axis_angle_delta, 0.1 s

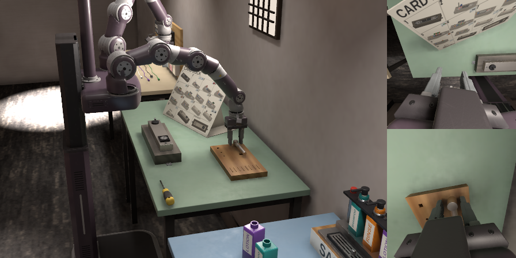R 573 -142 47, 1 0 -100, 100 -1 1, 42. L 348 353 313, 0 0 -100, -22 -97 0, 46. Base. Camera -131 -2069 938, 23 90 -38, 97 -25 0

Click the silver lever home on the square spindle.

right position: 0.0 0.0 -0.5; rotation: 0.00 -1.00 -0.03 0.2
left position: 0.0 0.0 0.0
base: 0.0 0.0 0.0
